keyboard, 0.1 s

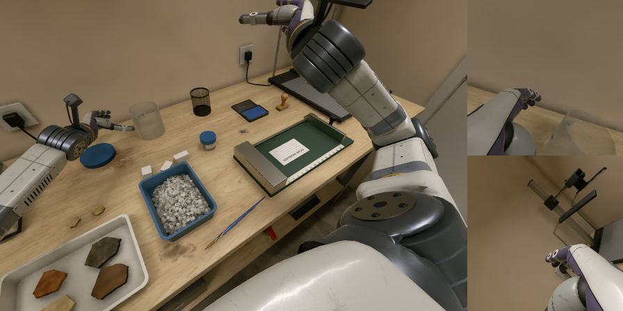R 64 92 496, -71 4 70, 70 -7 71, 96, tips 15 -12 123, 21 106 124, 4 106 125, -13 107 122, -28 104 102. L -390 407 543, 51 51 70, 81 0 -59, 96, tips 16 23 117, 21 -117 117, 4 -117 119, -13 -118 115, -28 -114 95. Camera 515, 0 73 68, 100 0 0

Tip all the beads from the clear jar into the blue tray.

L> a4 r6 s6 k3 j2
